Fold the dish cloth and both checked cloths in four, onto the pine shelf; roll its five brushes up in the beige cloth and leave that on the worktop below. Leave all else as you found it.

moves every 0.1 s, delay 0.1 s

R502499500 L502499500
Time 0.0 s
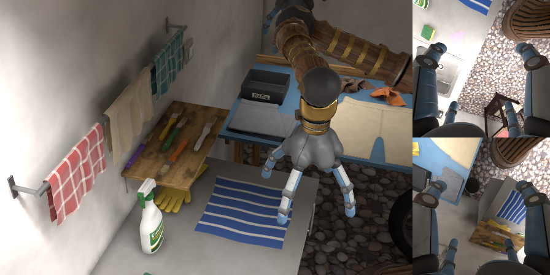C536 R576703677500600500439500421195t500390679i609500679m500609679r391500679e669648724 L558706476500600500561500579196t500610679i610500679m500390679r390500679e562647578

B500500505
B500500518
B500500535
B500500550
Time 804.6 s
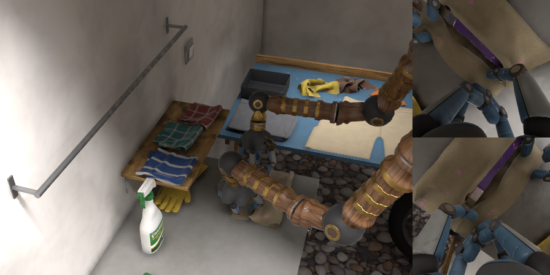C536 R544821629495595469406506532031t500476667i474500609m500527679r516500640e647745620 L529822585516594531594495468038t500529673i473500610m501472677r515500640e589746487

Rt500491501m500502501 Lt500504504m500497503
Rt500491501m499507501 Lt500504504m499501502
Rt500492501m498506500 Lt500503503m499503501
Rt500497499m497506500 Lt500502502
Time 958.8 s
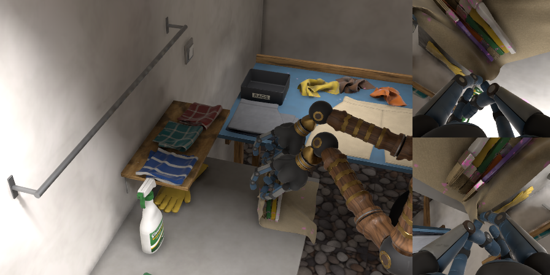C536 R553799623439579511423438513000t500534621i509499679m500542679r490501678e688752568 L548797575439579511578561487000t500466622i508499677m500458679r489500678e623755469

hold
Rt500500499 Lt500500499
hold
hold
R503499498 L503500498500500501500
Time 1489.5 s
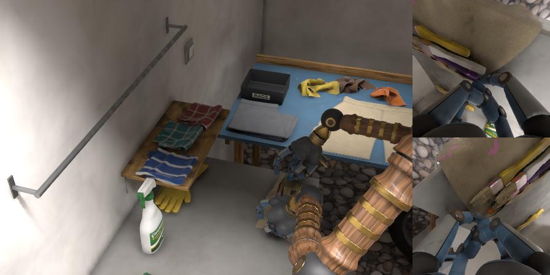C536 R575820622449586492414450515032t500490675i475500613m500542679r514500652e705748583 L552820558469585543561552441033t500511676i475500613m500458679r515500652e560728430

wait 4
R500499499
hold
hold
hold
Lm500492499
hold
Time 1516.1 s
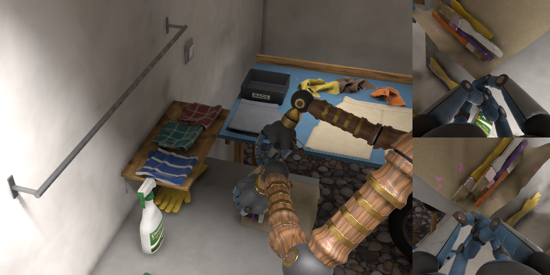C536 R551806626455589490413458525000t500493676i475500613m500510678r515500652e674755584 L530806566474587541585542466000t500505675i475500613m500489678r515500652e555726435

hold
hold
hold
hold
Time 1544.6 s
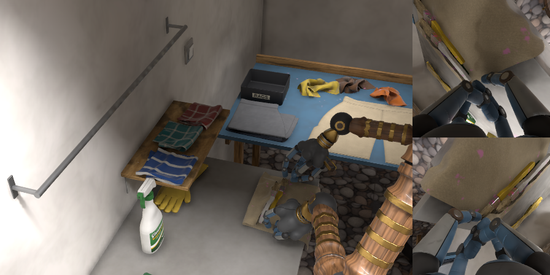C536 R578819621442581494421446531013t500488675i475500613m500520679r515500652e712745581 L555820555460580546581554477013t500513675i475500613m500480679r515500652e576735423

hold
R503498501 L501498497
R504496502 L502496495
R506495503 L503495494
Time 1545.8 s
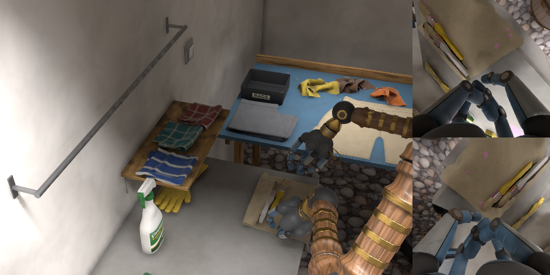C536 R583812624448585492418452530013t500488675i475500613m500520679r515500652e713744583 L558813549466583544584548473013t500513675i475500613m500480679r515500652e571730418

R504494500500500498500 L503494497499501498500
L502496499
R501499500
hold
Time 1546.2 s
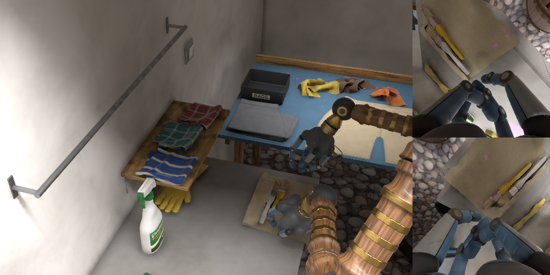C536 R585810624450586492416455530013t500488675i475500613m500520679r515500652e713745583 L559811548469585543585545472013t500513675i475500613m500480679r515500652e569728417

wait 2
Lt500497500m500494500
hold
Lm500494500
Lm500494499
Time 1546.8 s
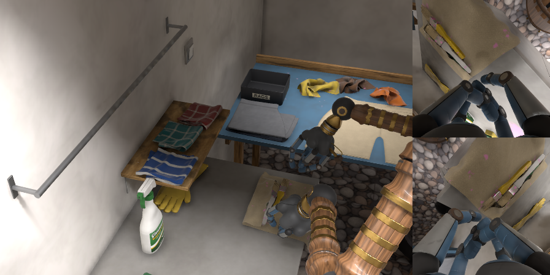C536 R585810624450586492416455530013t500488675i475500613m500520679r515500652e713745583 L559811548469585543585545472015t500511675i475500613m500477678r515500652e569728417

Lm500494499
Lm500494499
Lm500494499
Lm500493500
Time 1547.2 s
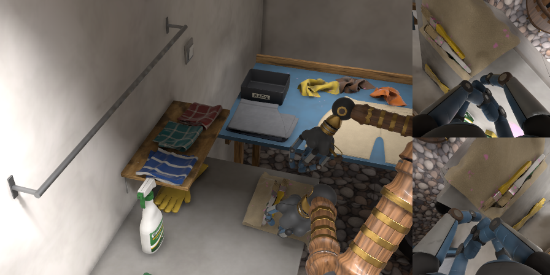C536 R585810624450586492416455530013t500488675i475500613m500520679r515500652e713745583 L559811548469585543585545472020t500510675i475500613m500470677r515500652e569728417

Lm500492501
Lm500491501
Lm500490501
Lm500491501
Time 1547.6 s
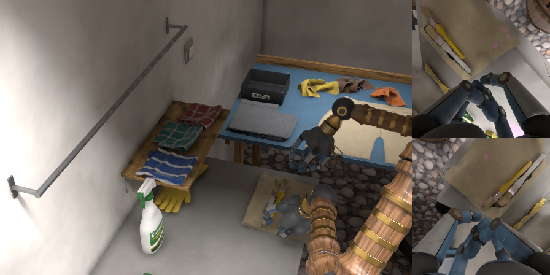C536 R585810624450586492416455530013t500488675i475500613m500520679r515500652e713745583 L559811548469585543585545472029t500510675i475500613m500462678r515500652e569728417

hold
hold
hold
L501500499499501501500
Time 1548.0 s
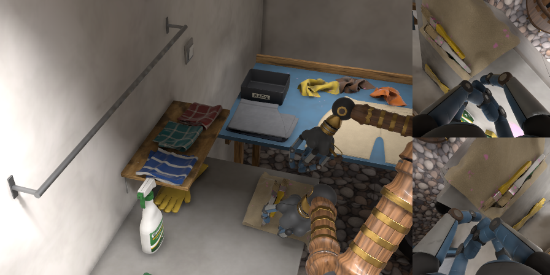C536 R585810624450586492416455530013t500488675i475500613m500520679r515500652e713745583 L559811548469585543585545472037t500510675i475500613m500454679r515500652e569728417

hold
L500499500500501501500
L500499500500502501500
hold
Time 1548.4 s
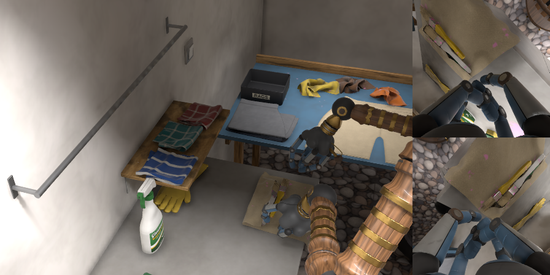C536 R585810624450586492416455530013t500488675i475500613m500520679r515500652e713745583 L559811548469585543584546470037t500510675i475500613m500453679r515500652e568728418

L501500500499501500500
L501500500499502501500
L500499500499502501500
L500499500499502501500
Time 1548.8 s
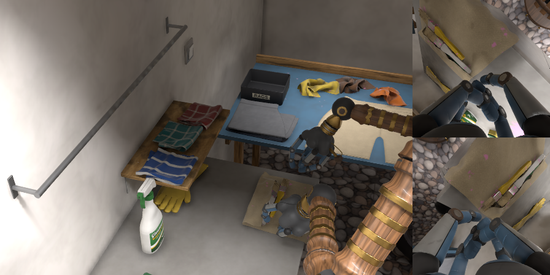C536 R585810624450586492416455530013t500488675i475500613m500520679r515500652e713745583 L559811548469585543582546467037t500510675i475500613m500453679r515500652e567727418

hold
L500500500500502501500
L500500500500502501500
L500500500499502501500
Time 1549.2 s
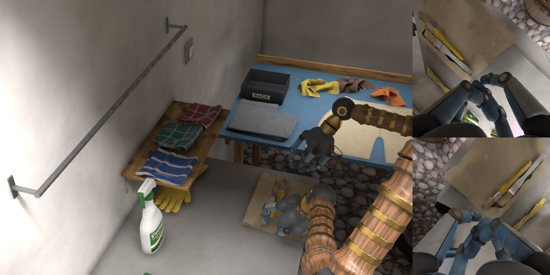C536 R585810624450586492416455530013t500488675i475500613m500520679r515500652e713745583 L558811549470585543581547464037t500510675i475500613m500453679r515500652e565726418

L500500500499502501500
L500500501499502501500
L501500501499503501500
L500500501
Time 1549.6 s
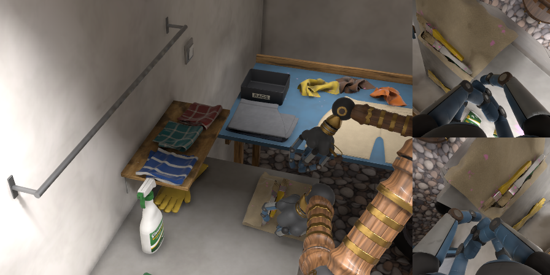C536 R585810624450586492416455530013t500488675i475500613m500520679r515500652e713745583 L558811549470585543579547461037t500510675i475500613m500453679r515500652e564726419

L500500501499502501500
L500500501499503501500
L499500501499503501500
L499500501499502501500
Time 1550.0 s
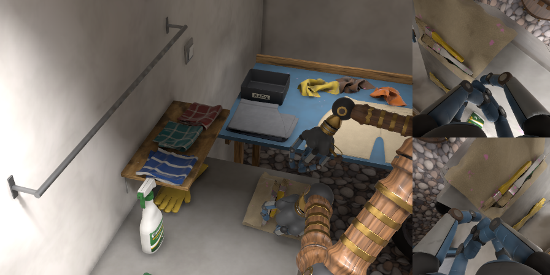C536 R585810624450586492416455530013t500488675i475500613m500520679r515500652e713745583 L557812550470585543577548457037t500510675i475500613m500453679r515500652e562725420

L499500501499502501500
L499501501499503501500
L499501501499503501500
L499500501499503501500
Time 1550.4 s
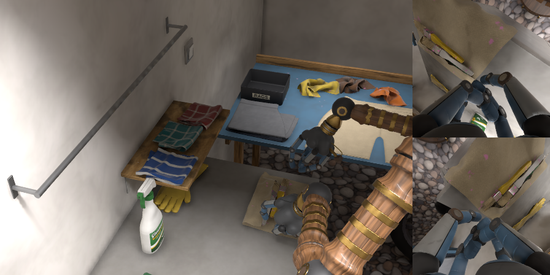C536 R585810624450586492416455530013t500488675i475500613m500520679r515500652e713745583 L557812550471586542574548453037t500510675i475500613m500453679r515500652e560724422

L499500502499503501500
L499501502499502501500
L499501502499502501500
L499501502499503502500
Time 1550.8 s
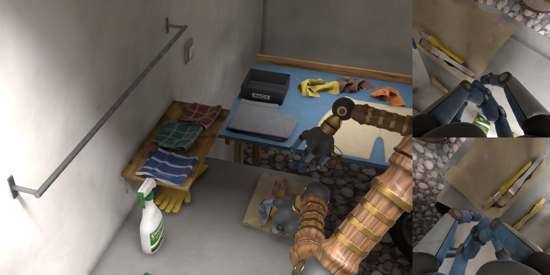C536 R585810624450586492416455530013t500488675i475500613m500520679r515500652e713745583 L556813551471586542572549450037t500510675i475500613m500453679r515500652e558723423

L499501502500503502500
hold
hold
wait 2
L500500500499501500500
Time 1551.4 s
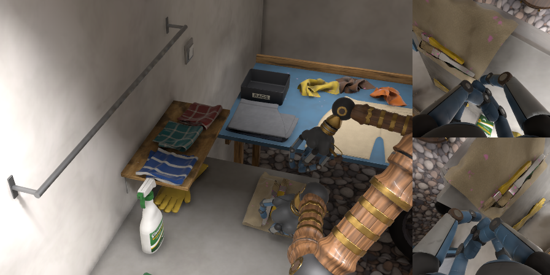C536 R585810624450586492416455530013t500488675i475500613m500520679r515500652e713745583 L555813552471586543569550447037t500510675i475500613m500453679r515500652e557722424

L498501502499502501500
L498501503499503501500
L499501502499503501500
L498501502499503501500
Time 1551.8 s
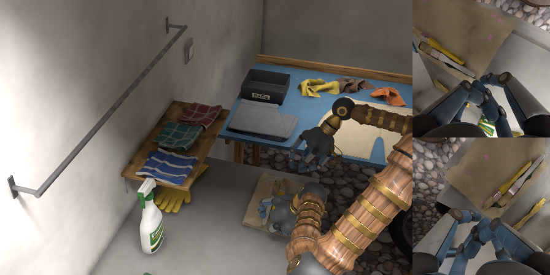C536 R585810624450586492416455530013t500488675i475500613m500520679r515500652e713745583 L554814553471586542568550445037t500510675i475500613m500453679r515500652e555722426

L498501502499503501500
L498501502499503501500
L498501502499503502500
L498502502499502502500
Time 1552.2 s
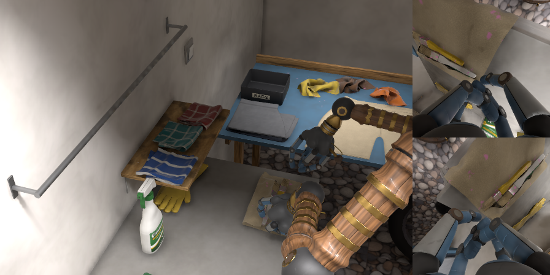C536 R585810624450586492416455530013t500488675i475500613m500520679r515500652e713745583 L553814554472586542564550441037t500510675i475500613m500453679r515500652e553721428

L498502502499502501500
L499502502
L499502502500502500500
L499503503
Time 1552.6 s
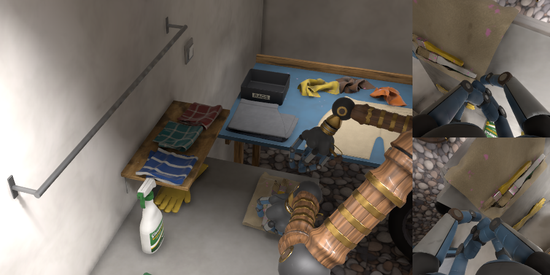C536 R585810624450586492416455530013t500488675i475500613m500520679r515500652e713745583 L552816555472586542561550438037t500510675i475500613m500453679r515500652e552720430

L497504503
L497506503e498501507
L497506504e498501507
L497505504e499502507
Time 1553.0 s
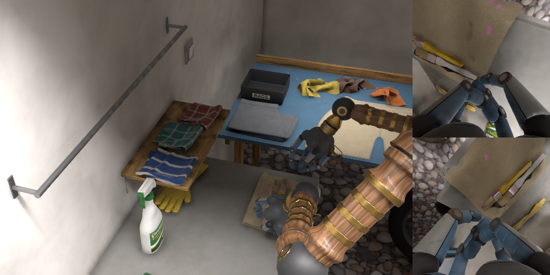C536 R585810624450586492416455530013t500488675i475500613m500520679r515500652e713745583 L551818557472586542560550438037t500510675i475500613m500453679r515500652e551720432

L497504504
L497503503
L496502503
L496501503
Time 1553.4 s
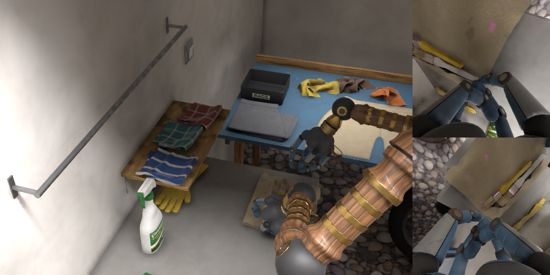C536 R585810624450586492416455530013t500488675i475500613m500520679r515500652e713745583 L549820559472586542560550438037t500510675i475500613m500453679r515500652e551721434

L496500503
L496500503500500501500
L496500502
L496499501
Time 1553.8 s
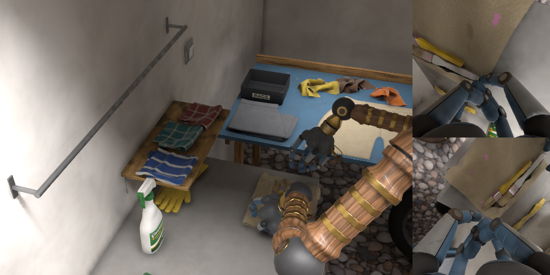C536 R585810624450586492416455530013t500488675i475500613m500520679r515500652e713745583 L547821560472586542560550438037t500510675i475500613m500453679r515500652e550721436

L496498501
L496498502
L497499501
L497498501
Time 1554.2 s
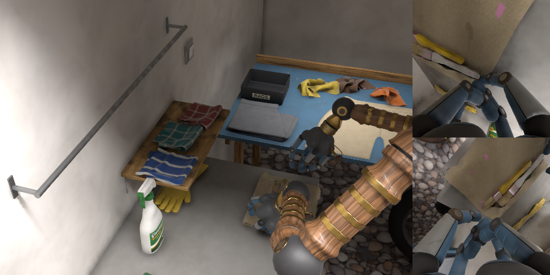C536 R585810624450586492416455530013t500488675i475500613m500520679r515500652e713745583 L545820561472586542560550438037t500510675i475500613m500453679r515500652e549721436

L497497501
L498497501
L499498501
hold
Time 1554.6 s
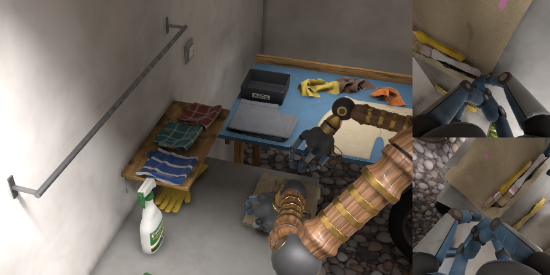C536 R585810624450586492416455530013t500488675i475500613m500520679r515500652e713745583 L543820562472586542560550438037t500510675i475500613m500453679r515500652e549720437

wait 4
L501499499
hold
hold
L501499500
hold
hold
L500499500
L498498501
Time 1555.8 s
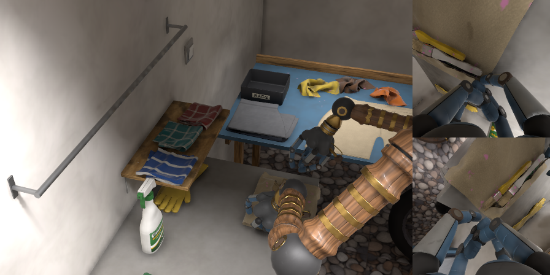C536 R585810624450586492416455530013t500488675i475500613m500520679r515500652e713745583 L543819562472586542560550438037t500510675i475500613m500453679r515500652e549720437

L496497502
L496497502
L496498502
L496498503
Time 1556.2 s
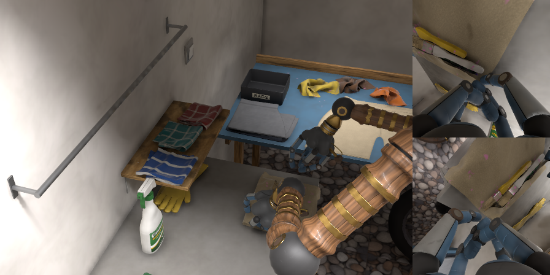C536 R585810624450586492416455530013t500488675i475500613m500520679r515500652e713745583 L541819563472586542560550438037t500510675i475500613m500453679r515500652e548720438

L496497504
L497497504e495496507
L498498504
L499499503
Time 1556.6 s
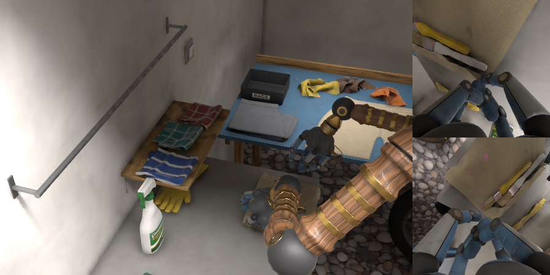C536 R585810624450586492416455530013t500488675i475500613m500520679r515500652e713745583 L539818565472586542560550438037t500510675i475500613m500453679r515500652e546719440

L500499501
hold
hold
hold
L501501500499500497500
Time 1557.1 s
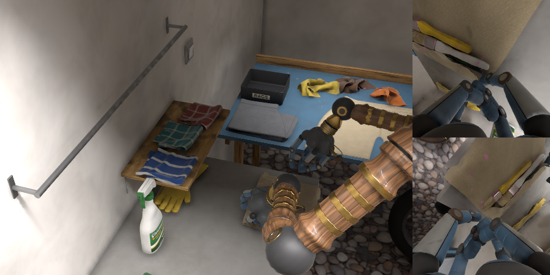C536 R585810624450586492416455530013t500488675i475500613m500520679r515500652e713744583 L539818566472586542560550438037t500510675i475500613m500453679r515500652e546718441

L501502501497501494500
L501502501497501493500
L501501501498500493500
L502500501499500495500
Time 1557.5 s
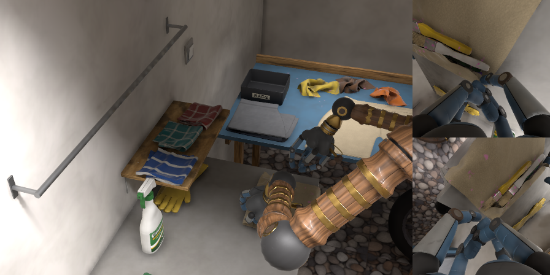C536 R585810624450586492416455530013t500488675i475500613m500520679r515500652e713744583 L539819566478589539563544436037t500510675i475500613m500453679r515500652e543716443

L501499500
hold
hold
hold
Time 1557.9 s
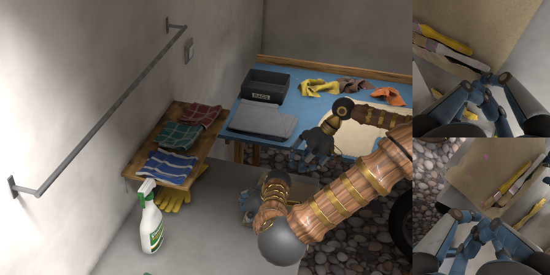C536 R585810624450586492416455530013t500488675i475500613m500520679r515500652e713744583 L539819567482591539565540435037t500510675i475500613m500453679r515500652e542715444

hold
Lt500493498m500506501
Lt500493498
Lt500495499
Lm500506501
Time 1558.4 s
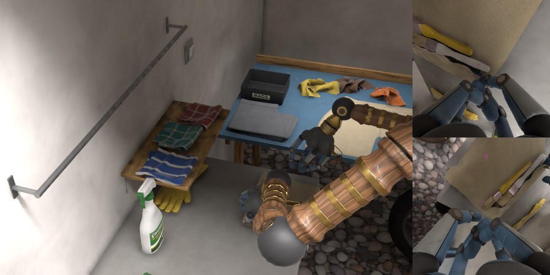C536 R585810624450586492416455530013t500488675i475500613m500520679r515500652e713744583 L539819567482591539565540435027t500504674i475500613m500458680r515500652e542714444

Lm500506501
Lm500506501
Lm500506501
Lt500499500m500506501
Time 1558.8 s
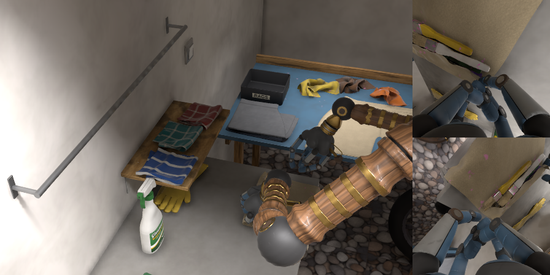C536 R585810624450586492416455530013t500488675i475500613m500520679r515500652e713744583 L539819567482591539565540435021t500504674i475500613m500464681r515500652e542714444

Lm500506500
Lm500506500
Lm500506500
Lm500506500
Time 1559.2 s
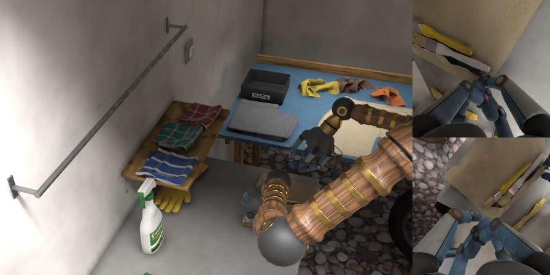C536 R585810624450586492416455530013t500488675i475500613m500520679r515500652e713744583 L539819567482591539565540435013t500503674i475500613m500470681r515500652e542714444

Lm500506500
Lm500507499
Lm500508498
Lm500509497
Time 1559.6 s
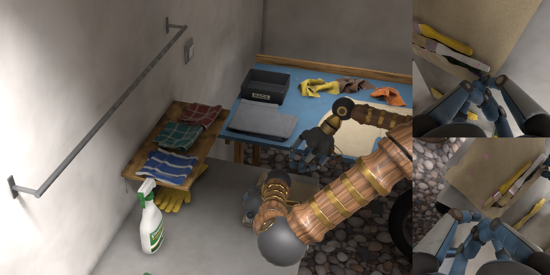C536 R585810624450586492416455530013t500488675i475500613m500520679r515500652e713744583 L539819567482591539565540435006t500503674i475500613m500477681r515500652e542714444

Lm500509497
Lm500509497
Lm500509497
Lm501510496
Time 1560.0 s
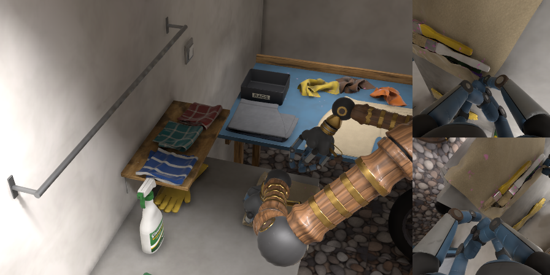C536 R585810624450586492416455530013t500488675i475500613m500520679r515500652e713744583 L539819567482591539565540435000t500504674i475500613m499486679r515500652e542714444

Lm501510495
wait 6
L500496499501499500500
L498493499502499499500
R501499499 L497491500502498498500
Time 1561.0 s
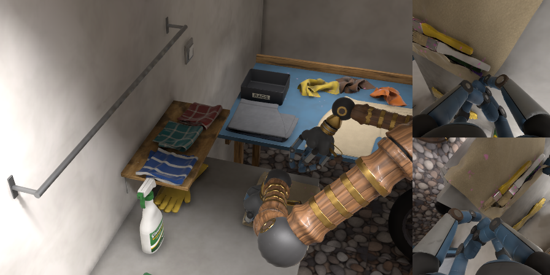C536 R585810624450586492416455530013t500488675i475500613m500520679r515500652e713744583 L539818567482590539565541436000t500505675i475500613m499488679r515500652e542715444

L497491500503497497500
L497491500504497497500
L495491499504497497500
L495492500504497497500
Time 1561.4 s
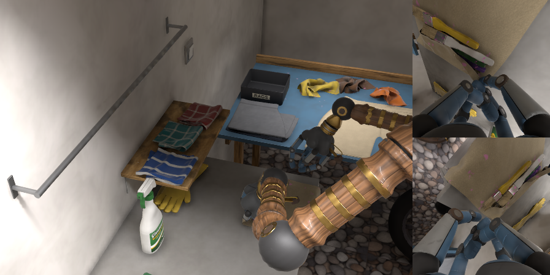C536 R585810624450586492416455530013t500488675i475500613m500520679r515500652e713744583 L537814567484589543570541441000t500505675i475500613m499488679r515500652e542714441

L494494500504497497500
L494495501505496496500
L494496501505496496500e500498494
L493496501505496496500
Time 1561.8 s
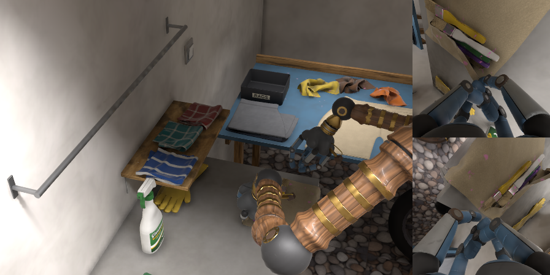C536 R585810624450586492416455530013t500488675i475500613m500520679r515500652e713744583 L534812568487587548575540448000t500505675i475500613m499488679r515500652e543714437

L492496501505496495500
L493498501505497495500
L493499502505497496500
L493500502505496496500
